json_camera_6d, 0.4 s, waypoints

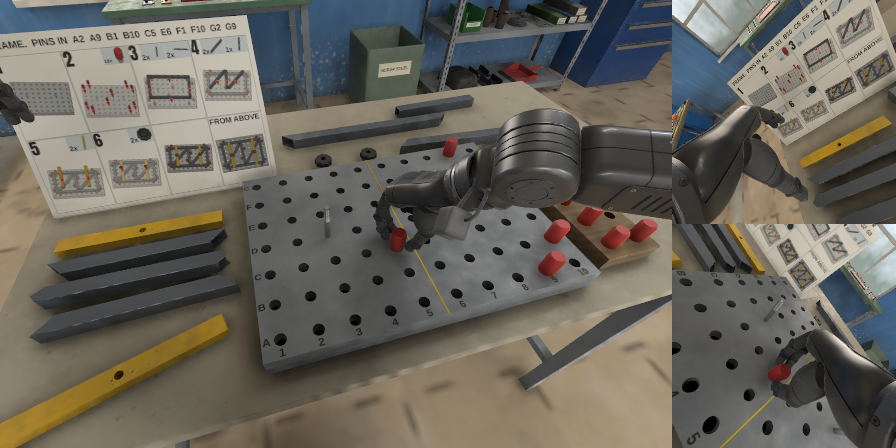R 98 20 485, -2 66 75, -71 -54 45, 23, tips 15 28 124, 24 67 126, 7 66 125, -10 42 56, -22 42 50. L -388 -98 365, 0 67 74, 29 71 -64, 96, tips 15 12 123, 23 -106 124, 6 -106 125, -10 -41 66, -22 -39 60. Base. Head 0 41. Camera 439, 0 -67 -75
{"right": {"position": [0.098, 0.020, 0.485], "rotation": [-0.704, 0.526, -0.477, -0.710, -0.539, 0.454], "gripper": 0.023, "thumb": [0.015, 0.028, 0.124], "index": [0.024, 0.067, 0.126], "middle": [0.007, 0.066, 0.125], "ring": [-0.010, 0.042, 0.056], "little": [-0.022, 0.042, 0.050]}, "left": {"position": [-0.388, -0.098, 0.365], "rotation": [0.956, -0.218, 0.198, 0.295, 0.710, -0.640], "gripper": 0.096, "thumb": [0.015, 0.012, 0.123], "index": [0.023, -0.106, 0.124], "middle": [0.006, -0.106, 0.125], "ring": [-0.010, -0.041, 0.066], "little": [-0.022, -0.039, 0.060]}, "base": [0.000, 0.000, 0.000], "head": [0.000, 0.709]}

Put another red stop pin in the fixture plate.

{"right": {"position": [0.098, 0.018, 0.483], "rotation": [-0.704, 0.526, -0.477, -0.710, -0.539, 0.454], "gripper": 0.030, "thumb": [0.015, 0.024, 0.124], "index": [0.024, 0.070, 0.126], "middle": [0.007, 0.070, 0.125], "ring": [-0.010, 0.040, 0.063], "little": [-0.021, 0.040, 0.056]}, "left": {"position": [-0.388, -0.099, 0.365], "rotation": [0.956, -0.218, 0.198, 0.295, 0.710, -0.639], "gripper": 0.096, "thumb": [0.015, 0.012, 0.123], "index": [0.023, -0.106, 0.124], "middle": [0.005, -0.106, 0.125], "ring": [-0.010, -0.041, 0.066], "little": [-0.021, -0.039, 0.060]}, "base": [0.000, 0.000, 0.000], "head": [0.002, 0.709]}
